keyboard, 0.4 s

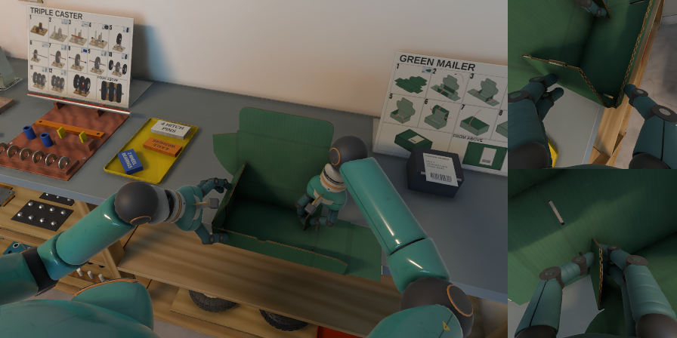R 155 658 524, -16 98 9, -78 -18 60, 0, tips 0 -3 141, 12 11 147, -12 8 145. L -58 600 497, 56 68 48, 3 57 -82, 94, tips 0 56 145, 12 -57 146, -12 -51 147. Base. Camera 1551, 1 68 73, 100 -2 0

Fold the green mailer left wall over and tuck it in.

L> x11 thumb 0 -8 1 index 0 6 1 middle 0 4 0
